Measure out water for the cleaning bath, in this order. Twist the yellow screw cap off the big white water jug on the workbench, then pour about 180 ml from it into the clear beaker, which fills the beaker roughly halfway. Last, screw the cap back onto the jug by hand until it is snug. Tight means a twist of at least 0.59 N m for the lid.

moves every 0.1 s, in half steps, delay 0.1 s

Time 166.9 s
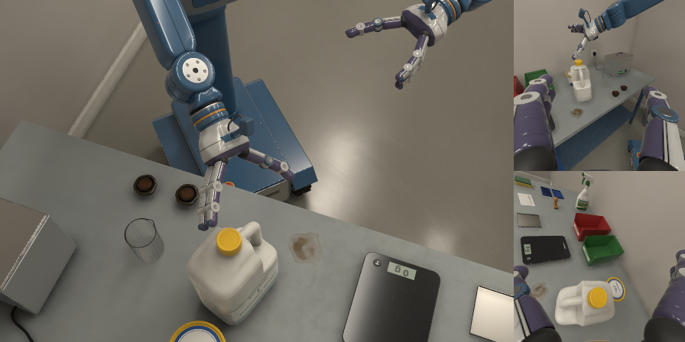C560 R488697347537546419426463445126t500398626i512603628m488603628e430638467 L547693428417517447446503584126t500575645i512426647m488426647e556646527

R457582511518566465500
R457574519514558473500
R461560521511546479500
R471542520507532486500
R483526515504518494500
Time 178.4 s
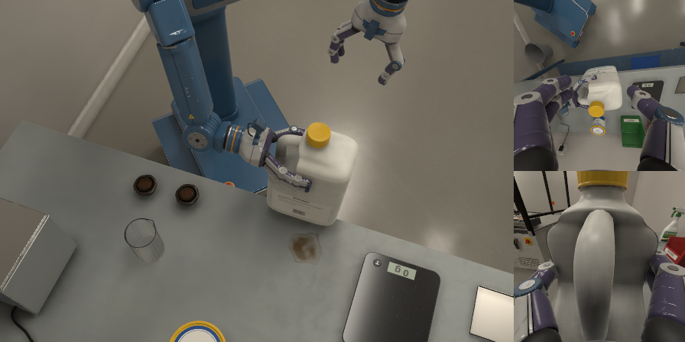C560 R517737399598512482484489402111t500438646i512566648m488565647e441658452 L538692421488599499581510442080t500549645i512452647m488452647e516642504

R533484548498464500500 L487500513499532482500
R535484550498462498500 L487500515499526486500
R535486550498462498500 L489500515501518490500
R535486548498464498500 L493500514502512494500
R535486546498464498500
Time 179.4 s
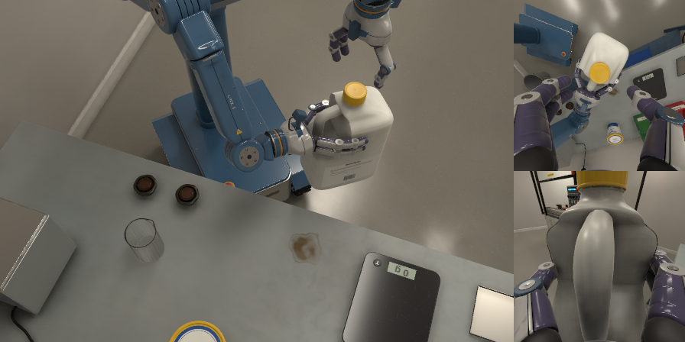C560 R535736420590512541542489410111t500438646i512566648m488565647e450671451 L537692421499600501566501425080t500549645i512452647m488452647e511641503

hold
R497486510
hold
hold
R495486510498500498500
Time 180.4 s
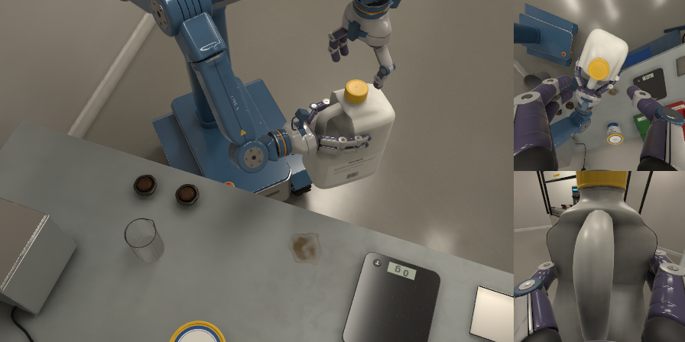C560 R536736420590512542543489411111t500438646i512566648m488565647e450672451 L537692421499600501567501425080t500549645i512452647m488452647e511641503

R495482512 L487496523498500498500
hold
hold
hold
hold
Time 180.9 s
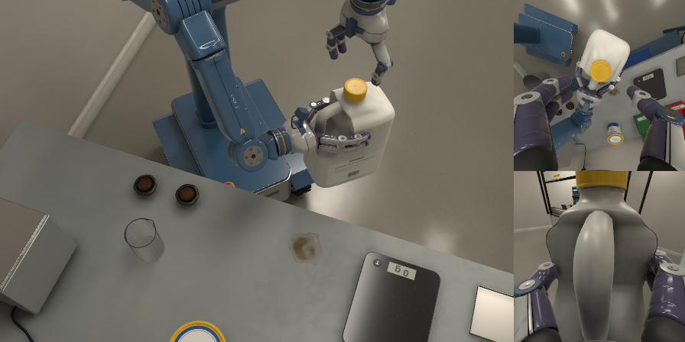C560 R536736421590512542543489411111t500438646i512566648m488565647e450671451 L536692422500600500567500426080t500549645i512452647m488452647e510640505

L495504512498502502500t500494500i500504500m500504500
L497510514496502502500
L501520518494500502500i500505500m500505500
L505530520492500505500i500505500m500505500
L505538518490502505500t500497500i500503500m500503500
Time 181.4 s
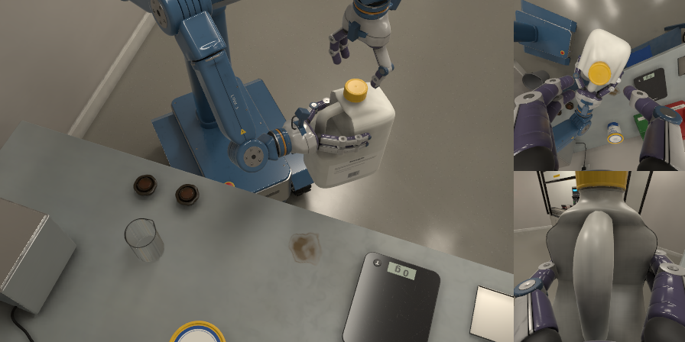C560 R536736421590512542544489411111t500438646i512566648m488565647e450671451 L538697423497600497567500425069t500544645i512457647m488457647e511638507

L503542514492502505500t500484498i500511499m500511499
L499540512494500502500t500494500i500505500m500505500
L495536508t500502500i500499500m500499500
L493530509i500496500m500496500
L491524509
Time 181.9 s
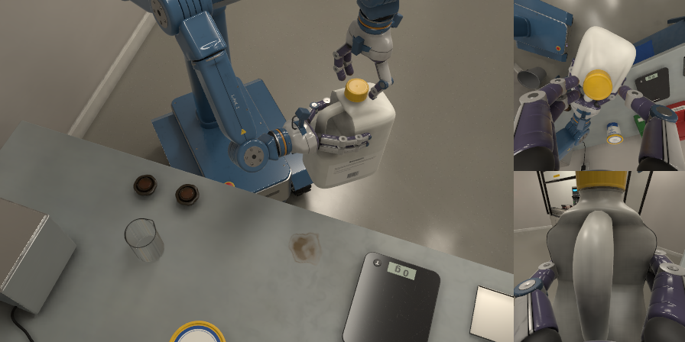C560 R536736420590512542544489411111t500438646i512566648m488565647e450671451 L539709423495600493566498425061t500539645i512461647m488461647e511637508

L493516509
L493508509
hold
L493496511
hold
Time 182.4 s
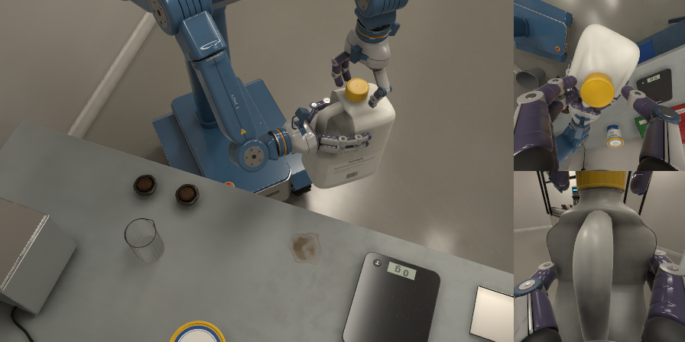C560 R536736420590512542544489411111t500438646i512566648m488565647e450671451 L539712423495600493566498425064t500541645i512460646m488460646e511638507

hold
hold
hold
L495494508
hold
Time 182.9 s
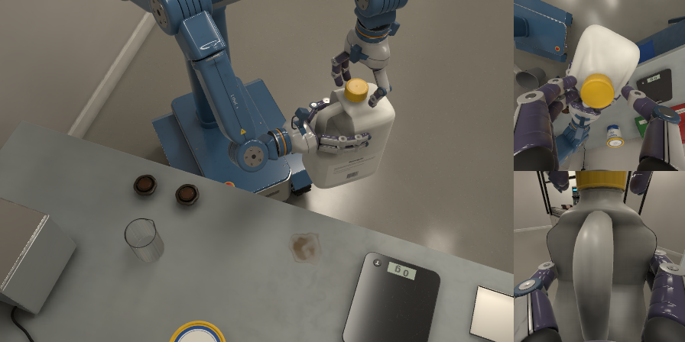C560 R535736420590512542543489411111t500438646i512566648m488565647e450671451 L539712423495600493566498425064t500541645i512460646m488460646e511638507

hold
hold
L493494509t500495500i500505500m500505500
hold
Lt500495500i500505500m500505500
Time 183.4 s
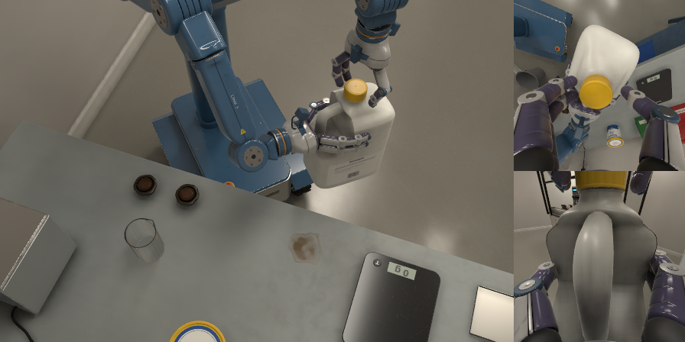C560 R536736420590512542543489411111t500438646i512566648m488565647e450671451 L539712423495600493566498425057t500538645i512463646m488463646e511638507

Lt500495500i500505500m500505500
Lt500495500i500505500m500505500
Lt500495500i500505500m500505500
Lt500495500i500505500m500499500
Lt500495500i500505500m500499500
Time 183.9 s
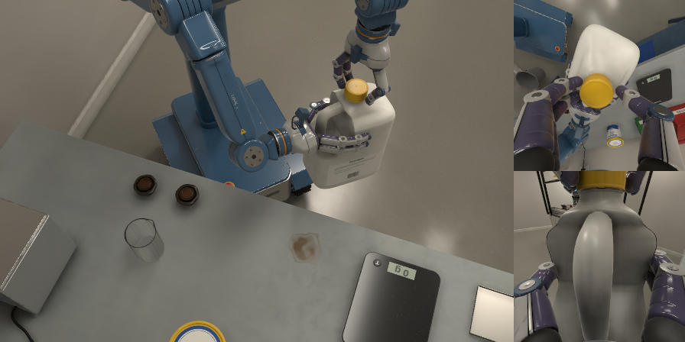C560 R536736420590512542543489411111t500438646i512566648m488565647e450671451 L539712423495600493566498425045t500531645i512469647m488468647e511638507

Lt500495500i500499500
Lt500495500i500499500
Lt500499500i500502500m500501500
Lt500488496i500514497m500512498
Lt500475490i500524493m500522494
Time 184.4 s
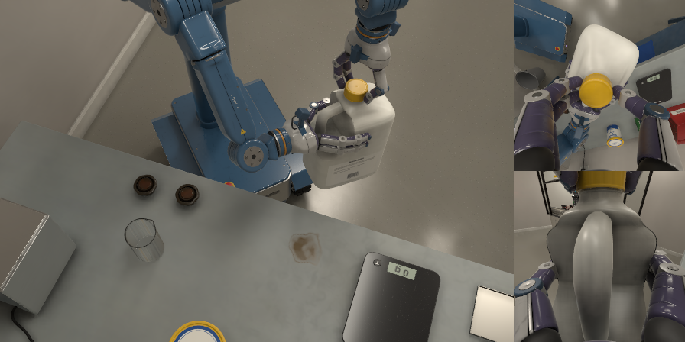C560 R536736420590512542543489411111t500438646i512566648m488565647e450671451 L539712423495600493566498425041t500526645i512469647m488468647e511638507

Lt500466483i500531489m500529491
Lt500467484i500529490m500527492
Lt500466484i500530490m500528492
Lt500467484m500528491
hold
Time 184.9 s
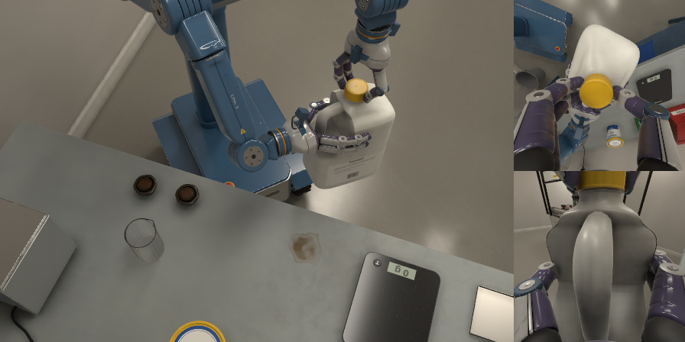C560 R536736420590512542543489411111t500438646i512566648m488565647e450671451 L539712423495600493566498425038t500525644i512471646m488469646e511638507

hold
L493494511500494500500
L493494511500488500500
L493494511500484502500
L495492510500482502500
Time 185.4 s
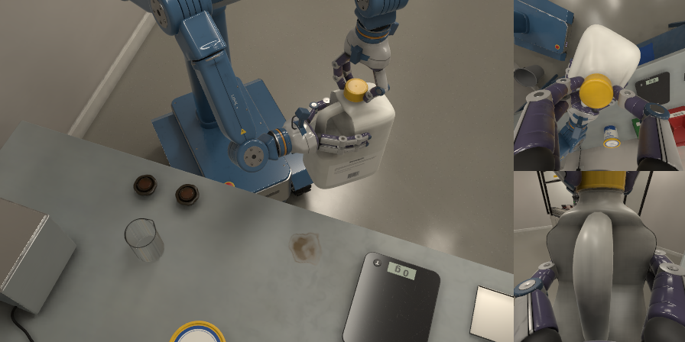C560 R536736421589512543544489411110t500439646i512566648m488565647e450671451 L539712423495600494573499431037t500525644i512471646m488469646e511638507

L495494510500480500500
R495488508496502498500 L493494511500478500500
L493494511500476502500
L493492511500474502500
L495494510500472502500
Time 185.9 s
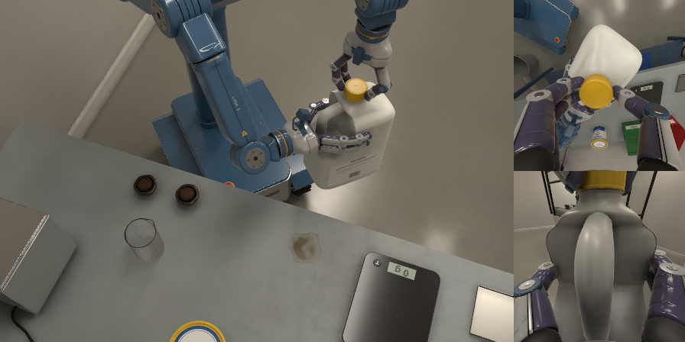C560 R536736421588512545547489412111t500438646i512566648m488565647e450672451 L539712423495600494582501443037t500525644i512472646m488469646e511638507

R495488510 L493492509500468502500
L493494511500464502500
L493494511500464502500
L493492511500474502500
hold
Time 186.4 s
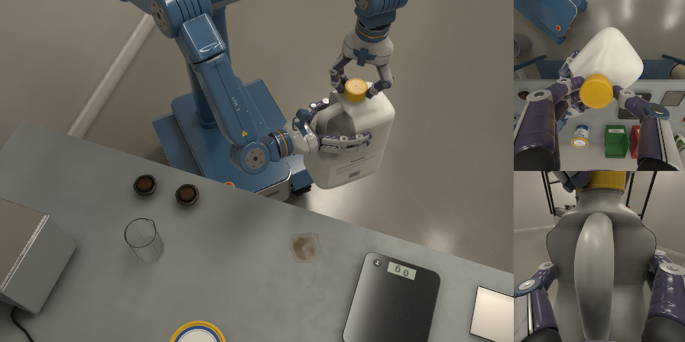C560 R536736421589512544546489412110t500439646i512566648m488565647e450672451 L539712423495600493593502464037t500525644i512472646m488469646e511637508

hold
L495494508
L495494508500494500500
L493494511500476502500
L493492511500452502500
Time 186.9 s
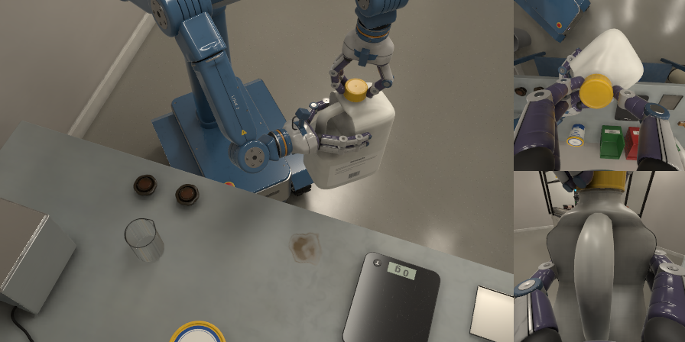C560 R536736420589512543545489411111t500438646i512566648m488565647e450672451 L539712423495600493596503471037t500525644i512471646m488469646e511638508

L491492513502426504500
L491492513504406506500
L491492513505398508500
L491492511505396508500
L489492511505396508500
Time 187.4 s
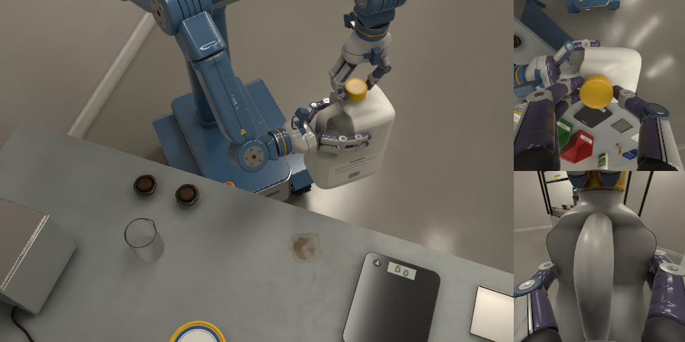C560 R536736420590512543544489411110t500438646i512566648m488565647e450671451 L539712424495600493586508551037t500525644i512471646m488470646e510637508

L489492509504398506500
L489492509504396506500
L489492509505396508500
L489492509505398508500
L490492507507396508500
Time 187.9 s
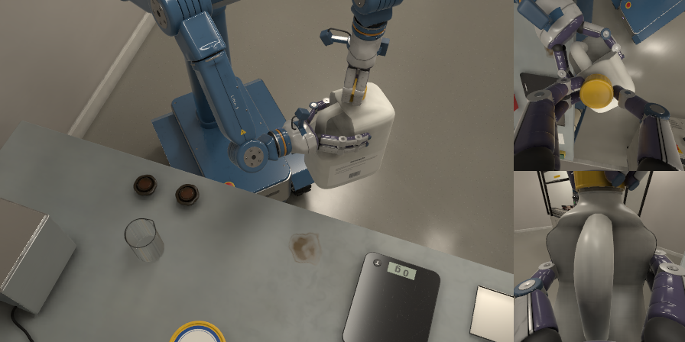C560 R535736420590512543544489411110t500439646i512566648m488565647e450671451 L537712424495600492507508599037t500525644i512472646m488470646e509637509

R495488510496500498500 L490492507507396508500
L490492507507396508500
L490492507507398508500
L492492505507398508500
L492492505507398508500
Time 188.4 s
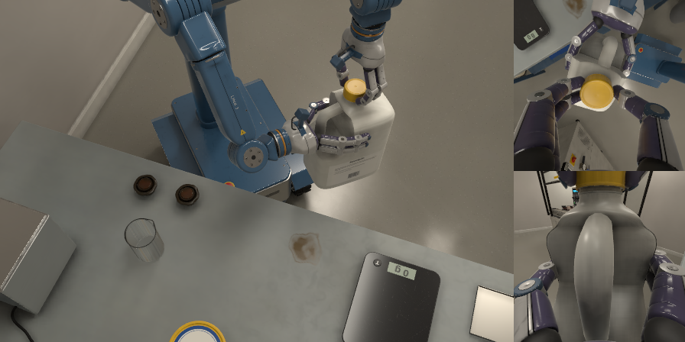C560 R535736420590512542544490411111t500438646i512566648m488565647e450671451 L537712423495600493422501562037t500525645i512472646m488470646e509637508

L492492505505400508500
L494492506505398508500
L494492506505396510500
L494492506505398510500
L496492506505396510500
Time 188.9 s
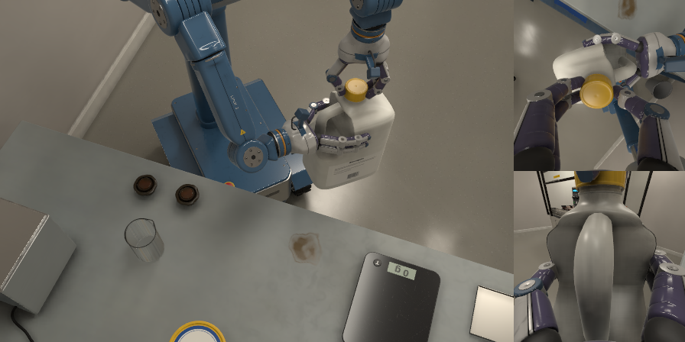C560 R535736420590512542544489411110t500439646i512566648m488565647e450671451 L537711422496600493404494473037t500525645i512472646m488470646e509638507

L496492506505396508500
L496492506505398508500
L497492508503398508500
L499494510503398508500
L499494510505396508500
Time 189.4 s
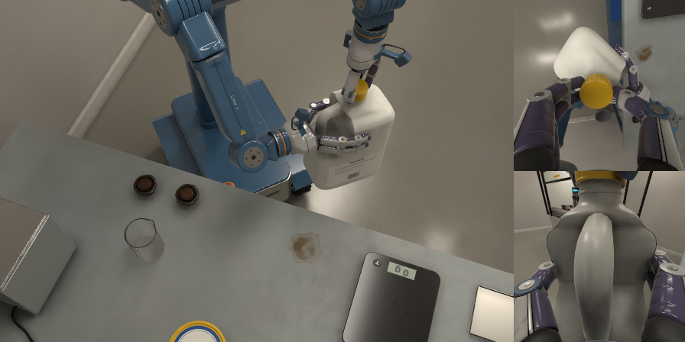C560 R535736420590512542544489411111t500438646i512566648m488565647e450671451 L539711422495600493468492406037t500525645i512472646m488470646e510638507

L497496512505406508500
L497492510502438504500
L495488510500478502500
L493482511
L493480511
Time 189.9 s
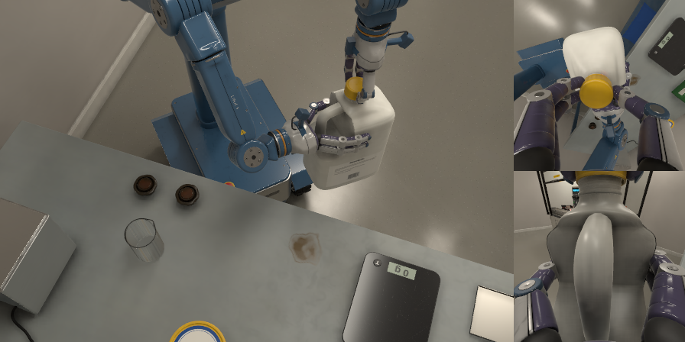C560 R535736420590512542544489411111t500438646i512566648m488565647e450671451 L539709422495600493513494401037t500525644i512472646m488470646e511638507

L495484510
hold
hold
hold
L493484511
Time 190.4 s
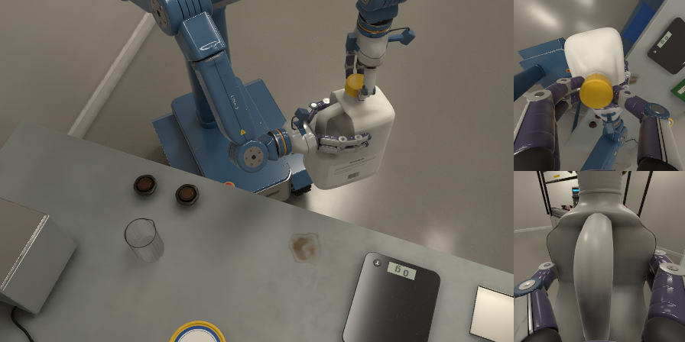C560 R536736420590512542544489411110t500439646i512566648m488565647e450671451 L539708422495600493513494401037t500525644i512472647m488470646e511638508

R493486511 L493470513
R489484509496502498500 L493452514500502500500
R480480503496508498500 L493442516500508498500
R468474494496514498500 L487446519498522498500
R455470489496520498500 L479460521498534498500
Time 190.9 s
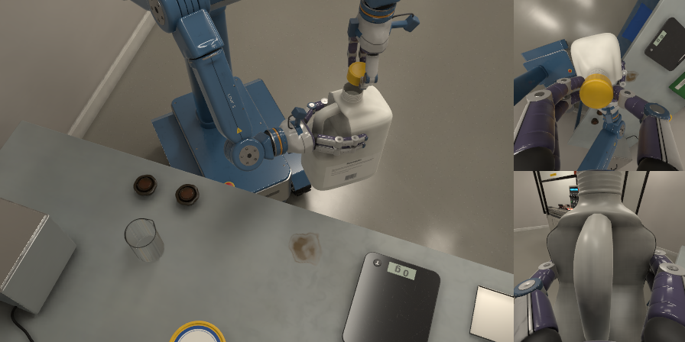C560 R533735419592512537538488408111t500438646i512566648m488565647e448668452 L539698423495600493506493400037t500525644i512472647m488470646e511636510

R439466482496526498500 L475470522498544496500
R430464477496532498500 L473476522496548496500
R426460473496534498500 L473480522496548496500
R424460475494536498500 L477482522498544496500
R424460475494536498500 L483484517498534498500
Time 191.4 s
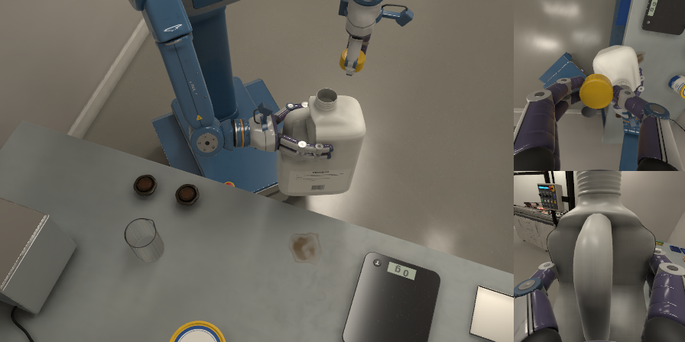C560 R515728409599512507509485402110t500438646i512566648m488565647e436654453 L534692426495600493464492407037t500525644i512472647m488470646e507633513

R426460473494536498500 L487488515498522500500
R426460473494536500500
R428460473494536500500 L493496513500502498500
R428460473496536500500
R426458473494536500500
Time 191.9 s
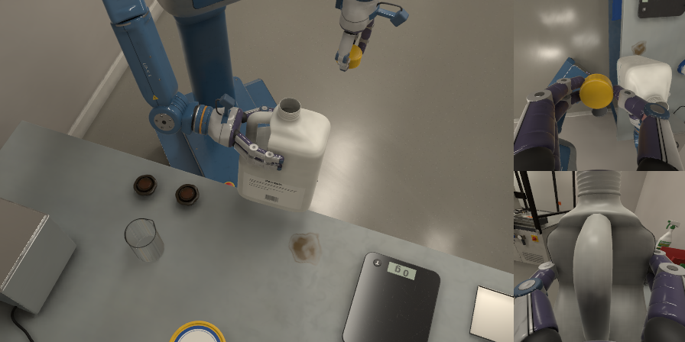C560 R496721399596511473475483405110t500439646i512566648m488565647e417643455 L533692427495600493455492411037t500525644i512472647m488470646e506633513

R426458475494536500500
R426458473494538500500
R430462475494538502500
R430464477492538505500
R435468484490536505500
